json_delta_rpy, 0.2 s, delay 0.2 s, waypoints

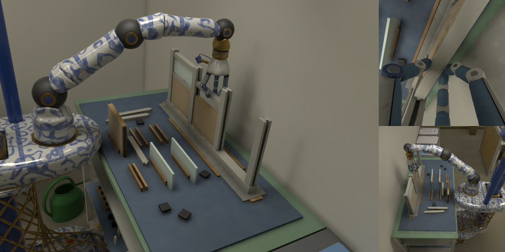R 641 -129 249, 1 1 -100, 100 -4 1, 11, tips 0 -27 146, 6 5 144, -3 5 145. Base. Camera -43 -1129 818, 43 74 -51, 89 -46 9

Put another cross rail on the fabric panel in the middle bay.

{"arm": {"position": {"x": 0.0, "y": 0.0, "z": -40.0}, "rotation": {"roll": 0.0, "pitch": 0.6, "yaw": 0.0}, "grip": 0.20, "thumb": {"thumb_x": 0.0, "thumb_y": 32.1, "thumb_z": -17.5}, "index": {"index_x": -31.0, "index_y": -19.1, "index_z": -29.2}, "middle": {"middle_x": 31.8, "middle_y": -21.5, "middle_z": -34.0}}, "base": {"forward": 0.0, "left": 0.3, "turn_left": 0.0}}
